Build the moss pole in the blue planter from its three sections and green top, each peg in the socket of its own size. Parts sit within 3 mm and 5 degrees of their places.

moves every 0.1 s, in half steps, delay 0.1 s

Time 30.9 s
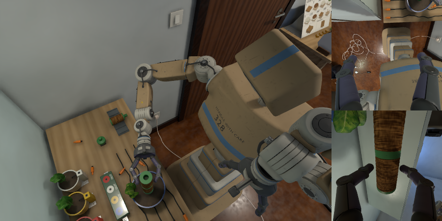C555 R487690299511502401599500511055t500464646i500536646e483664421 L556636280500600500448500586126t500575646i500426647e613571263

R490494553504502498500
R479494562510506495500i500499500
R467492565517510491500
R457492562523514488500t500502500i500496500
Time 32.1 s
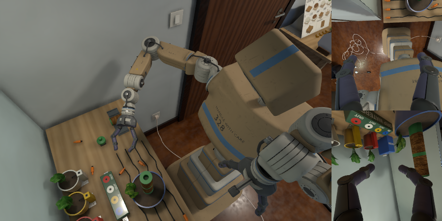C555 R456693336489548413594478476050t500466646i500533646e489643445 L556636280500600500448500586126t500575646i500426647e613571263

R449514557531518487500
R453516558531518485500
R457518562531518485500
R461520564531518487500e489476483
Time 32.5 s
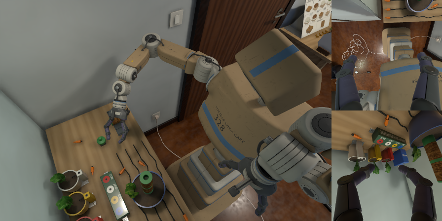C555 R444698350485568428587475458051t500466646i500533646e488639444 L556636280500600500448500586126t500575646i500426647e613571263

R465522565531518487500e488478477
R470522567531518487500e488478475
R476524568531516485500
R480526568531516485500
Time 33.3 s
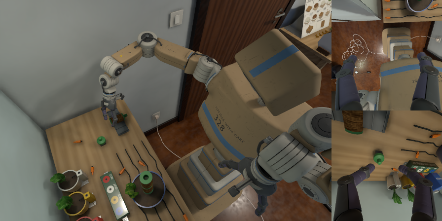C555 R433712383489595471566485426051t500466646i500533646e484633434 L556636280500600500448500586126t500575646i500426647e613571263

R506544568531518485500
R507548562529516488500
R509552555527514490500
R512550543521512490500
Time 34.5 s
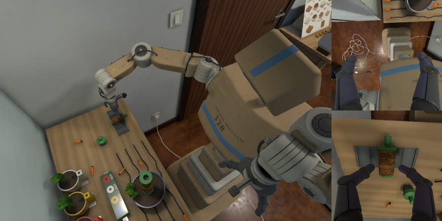C555 R435730402500600500551500414051t500466646i500533646e479639424 L556636280500600500448500586126t500575646i500426647e613571263

R502528498
R504536498500500502500
R502538500
R502532500
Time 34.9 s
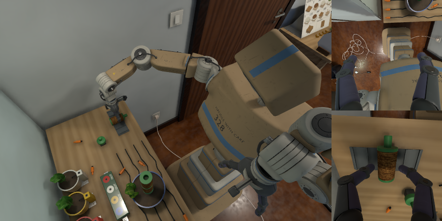C555 R435737402500600500551500414051t500466646i500533646e479644422 L556636280500600500448500586126t500575646i500426647e613571263

R504522500
R504512500
hold
hold
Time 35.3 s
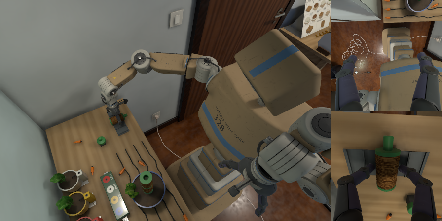C555 R434742402500600500551500414051t500466646i500533646e479646421 L556636280500600500448500586126t500575646i500426647e613571263

Rt500504500i500495500
hold
Rt500505500
Rt500501500i500501500
Rt500505499i500492498
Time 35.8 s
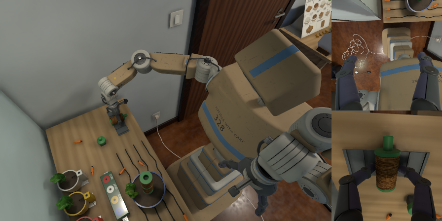C555 R434742402500600500551500414043t500470646i500529646e479646421 L556636280500600500448500586126t500575646i500426647e613571263

Rt500510498i500484496
Rt500514496i500477493
Ri500479494
Rt500515496i500479494
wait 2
R504486498
R502474496498500502500
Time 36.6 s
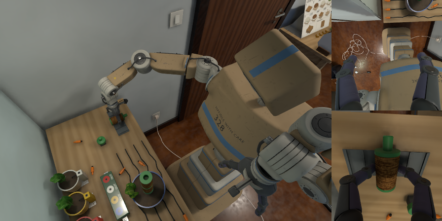C555 R434742402500600500551500414041t500471646i500529646e479645421 L556636280500600500448500586126t500575646i500426647e613571263

R501452492492496505500
R501432486486492505500
R497418470479488510500e512456541
R494414458475484512500e515462539 Le496498502
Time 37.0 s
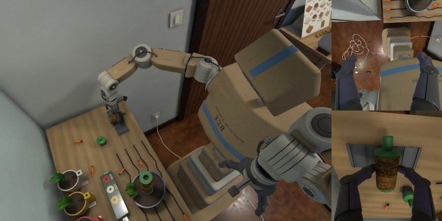C555 R433729398495599490556495417041t500471646i500529646e481638429 L556636280500600500448500586126t500575646i500426647e613570262

R493414446473482512500e513470535
R495420440471482512500
R496420434471482514500
R502426432471484514500
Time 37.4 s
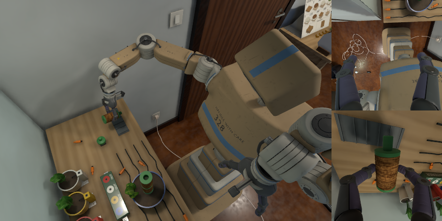C555 R431711385487594468568485428041t500471646i500529646e485633437 L556636280500600500448500586126t500575646i500426647e613571263

R506428427469482515500
R510430427471482512500
R514430427471482512500
R518434426469482515500
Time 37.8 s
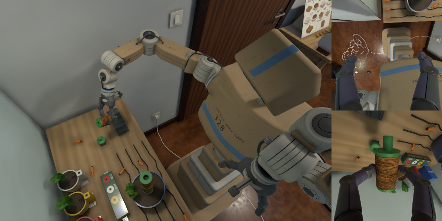C555 R432698370484585449577479440041t500471646i500529646e487632440 L556636280500600500448500586126t500575646i500426647e613571263

R524436426469482515500
R530436427471482514500
R536438425471482514500
R540442426469482515500
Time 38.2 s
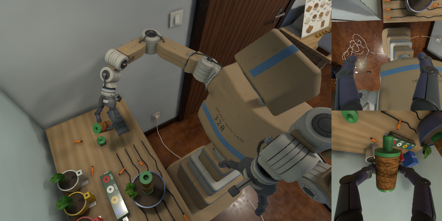C555 R438682351484568428588477458041t500471646i500529646e488633443 L556636280500600500448500586126t500575646i500426647e613571263

R546444428469482515500e503508508
R550446430469482513500e500506504
R556448429469482513500e498508498
R559454433471482514500
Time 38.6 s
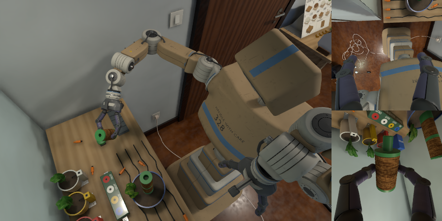C555 R447672337488551415594478473041t500471646i500529646e488635443 L556636280500600500448500586126t500575646i500426647e613571263

R565456432471482514500
R567460434471482514500
R569466436469482515500
R575470435469482515500
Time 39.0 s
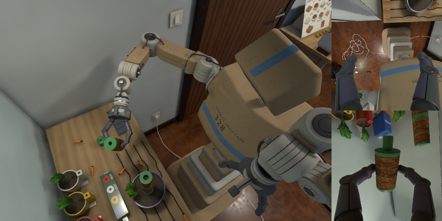C555 R463662320497527404599486493041t500471646i500529646e486639440 L556636280500600500448500586126t500575646i500426647e613571263

R577478435471482512500
R577486435471484512500e480530456
R575496435475486512500e479532446
R567504440479488510500e481536441
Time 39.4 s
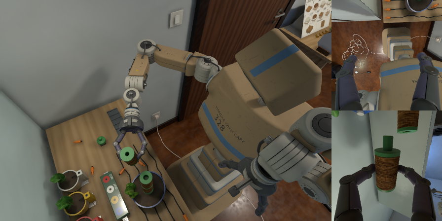C555 R477658308506509401600495505041t500471646i500529646e482645431 L556636280500600500448500586126t500575646i500426647e613570263

R550506454485490507500e486530453
R532504471490494505500
R517502487
hold
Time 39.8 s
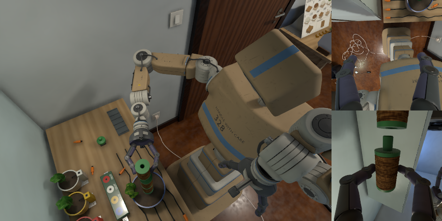C555 R486660299512500401599500512041t500471646i500529646e480650424 L556636280500600500448500586126t500575646i500426647e613571263

hold
hold
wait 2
R504500502
R504504502
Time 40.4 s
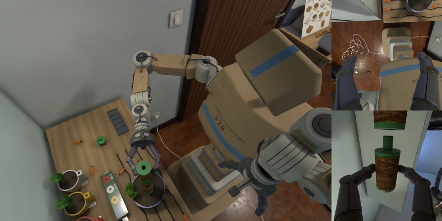C555 R487660299512500401599500512041t500471646i500529646e480650424 L556636280500600500448500586126t500575646i500426647e613571263

R504506500
R504510500
R502514500
R502518500
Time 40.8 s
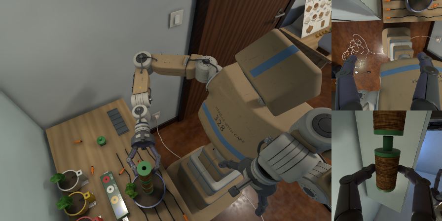C555 R487663299512500401599500512041t500471646i500529646e480651424 L556636280500600500448500586126t500575646i500426647e613571263

R504520500
R504518500
R502516500
R502512500
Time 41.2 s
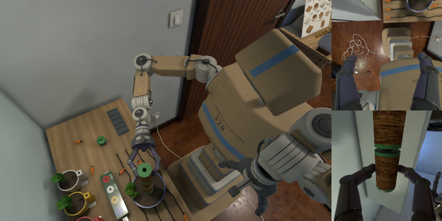C555 R487668299512500401599500512041t500471646i500529646e481654423 L556636280500600500448500586126t500575646i500426647e613571263

R504504500
hold
hold
Rt500508498i500489498
Rt500501500i500499500
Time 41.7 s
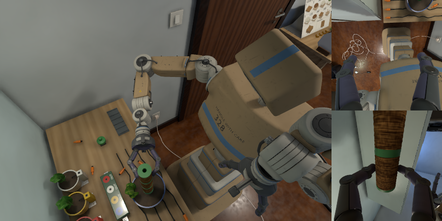C555 R487668299512500401599500512042t500470646i500529646e481655423 L556636280500600500448500586126t500575646i500426647e613571263

Rt500498500i500502500
Rt500496500i500504500
Rt500496500i500504500
hold
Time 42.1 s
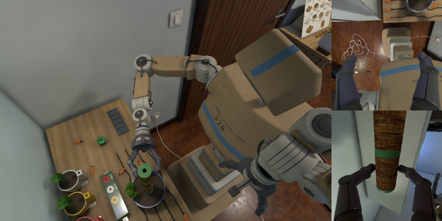C555 R487669299512500401599500512051t500466646i500533646e481655423 L556636280500600500448500586126t500575646i500426647e613571263

Rt500498500
Rt500498500i500502500
R502496506
R501498516
R495498533502500500500
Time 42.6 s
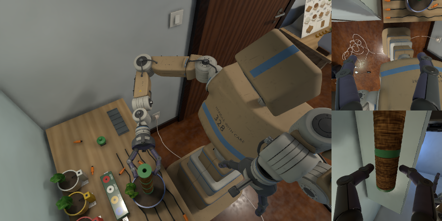C555 R487668300512500401599500512054t500464646i500535646e481654425 L556636280500600500448500586126t500575646i500426647e613571263

R486498549504504500500
R473498560508508497500t500502500i500498500
R455502560514512495500t500506499i500491499
R438508553518518494500t500510500i500490500
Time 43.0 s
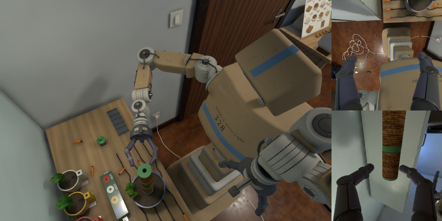C555 R480669313506506400600497506050t500466646i500533646e485651437 L556636280500600500448500586126t500575646i500426647e613571263

R425516544520522494500t500503500i500496500e513472533
R419522539523522492500t500507499i500491498e508472521
R419528537523522492500t500504501i500496501e505480514
R423532537521524492500e503484508
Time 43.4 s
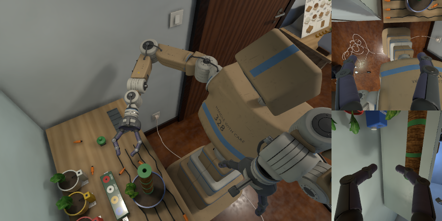C555 R462675322491522403599492489033t500474645i500524645e487646442 L556636280500600500448500586126t500575646i500426647e613571263

R421536541523524492500t500500501i500500501e500488502
R427540544523524492500t500507498i500490497
R434542548523524492500t500501500i500499500
R436544552524524494500
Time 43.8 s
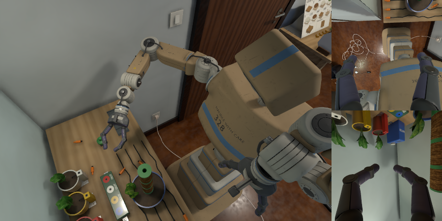C555 R443686334474541413594489467024t500478646i500519645e488644443 L556636280500600500448500586126t500575646i500426647e613571263

R444546553524522494500
R451548558523522492500i500503501
R455552564523524492500
R461554565523524492500i500501500
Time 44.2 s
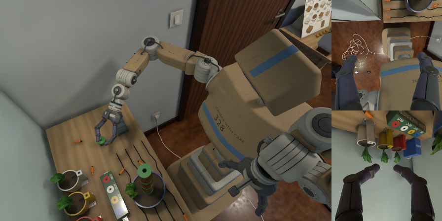C555 R431698348463557426586491450029t500477646i500523647e488643444 L556636280500600500448500586126t500575646i500426647e613571263

R467554565523524492500
R472558569523524492500e498500496
R477562564522522494500e495502492
R483566558522522494500e493504489
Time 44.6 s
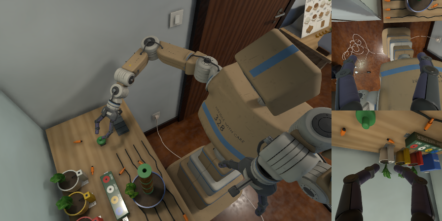C555 R425713363456570444576496435030t500477646i500523647e488644444 L556636280500600500448500586126t500575646i500426647e613571263

R486568549520520494500
R489558535516514495500
R496540520510510497500
R501522510
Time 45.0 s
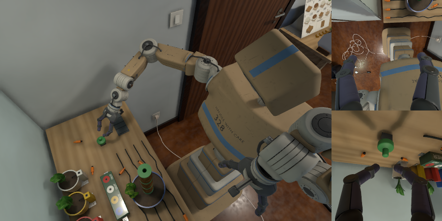C555 R422724369453576455569499428030t500477646i500523647e487646441 L556636280500600500448500586126t500575646i500426647e613571263

R500506504502502500500
R502498500
hold
hold
R500502496
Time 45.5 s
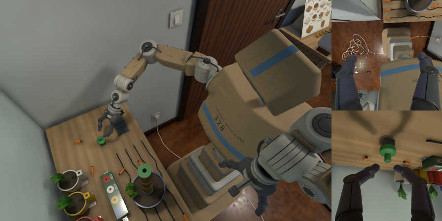C555 R422725370453577456569500427030t500477646i500523647e486647440 L556636280500600500448500586126t500575646i500426647e613571263

R497510490
R493522485
R489528483
R489528485
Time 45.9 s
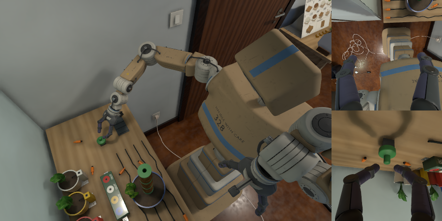C555 R420730368453577456569500427030t500477646i500523647e485649436 L556636280500600500448500586126t500575646i500426647e613571263

R489524487
R493516491
R498508494
R500502498
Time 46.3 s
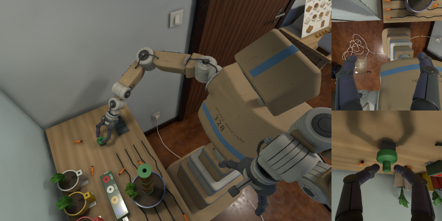C555 R418735365453577456569500427030t500477646i500523647e483652432 L556636280500600500448500586126t500575646i500426647e613571263

hold
hold
Rt500506500i500495500
hold
Rt500506500i500495500
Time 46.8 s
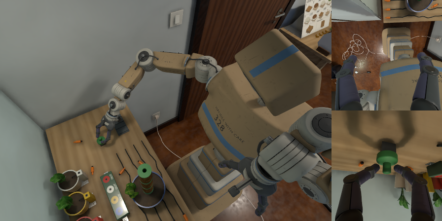C555 R417735365453577456569500427025t500479646i500521647e483652432 L556636280500600500448500586126t500575646i500426647e613571263

Rt500506500i500495500
Rt500506500i500495500
Rt500506500i500495500
Rt500503499i500496499
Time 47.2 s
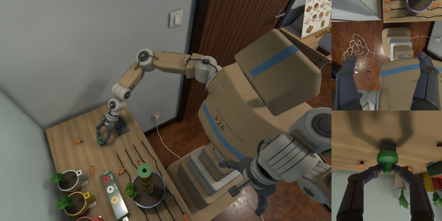C555 R417735365453576456569500427014t500486647i500517647e483652432 L556636280500600500448500586126t500575646i500426647e613571263

Rt500508496i500488495
Rt500513494i500480491
Rt500514493i500479490
Rt500514493i500478490
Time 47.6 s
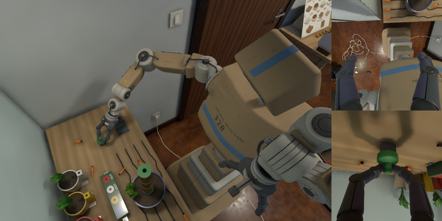C555 R417735365453577456569500427011t500487646i500515646e483652432 L556636280500600500448500586126t500575646i500426647e613571263

Rt500514494i500479491
hold
hold
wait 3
R502488500
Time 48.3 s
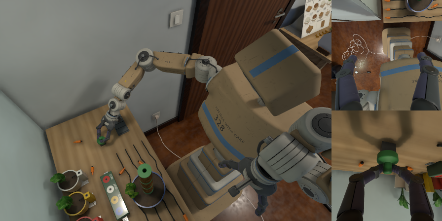C555 R417735365453576456569500427011t500487646i500515646e483652432 L556636280500600500448500586126t500575646i500426647e613571263

R502474500
R504452496500498500500
R503434492502496500500
R502418480502490500500
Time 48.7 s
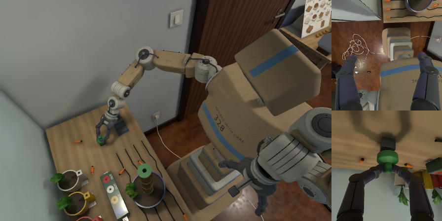C555 R417726364454577455570500428011t500487646i500515646e483648434 L556636280500600500448500586126t500575646i500426647e613571263

R501406466500484500500e493458491
R500406456500482500500e488456477
R503404446500480500500e485456467
R507408441500480500500e489458461
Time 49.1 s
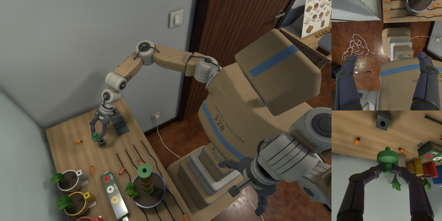C555 R417709356459576450577500437011t500487646i500515646e482639430 L556636280500600500448500586126t500575646i500426647e613571263

R513412437500480500500
R519412436500480500500
R522410434500478500500
R529414435500478500500
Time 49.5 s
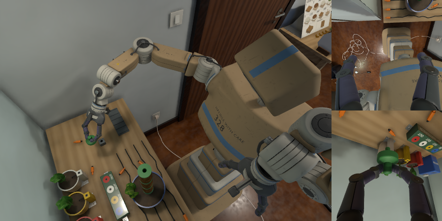C555 R420690343467576444586500450011t500488646i500515646e480629421 L556636280500600500448500586126t500575646i500426647e613571264

R533418437502480500500
R539418440500482500500
R547418440500480500500
R553422443500480500500
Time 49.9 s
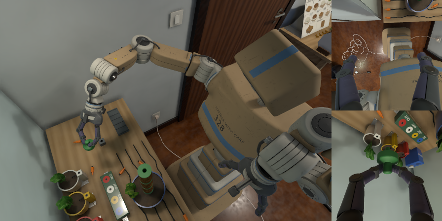C555 R427672329476577440593500463011t500488646i500515646e480620412 L556636280500600500448500586126t500575646i500426647e613571264

R560420445500478500500
R564426450500478500500
R570428454500480500500
R578432455500480500500e520456470
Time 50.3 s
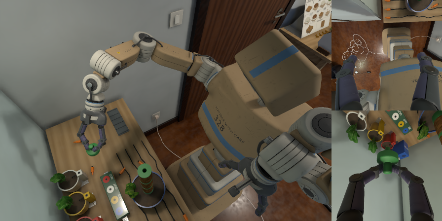C555 R440656317486577437598501478011t500488646i500515646e483611404 L556636280500600500448500586126t500575646i500426647e613571264

R585436459500478498500
R587444465500478498500
R591452466500480500500
R596460468500480500500
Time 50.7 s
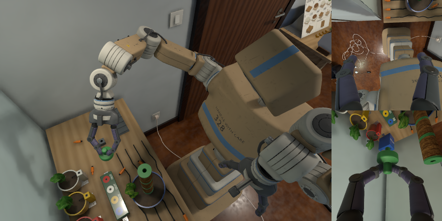C555 R458643309496577436600500494011t500488646i500515646e487603400 L556636280500600500448500586126t500575646i500426647e613571263

R600468467500480500500
R596482468500482500500
R588496468500484500500
R566504474500488498500
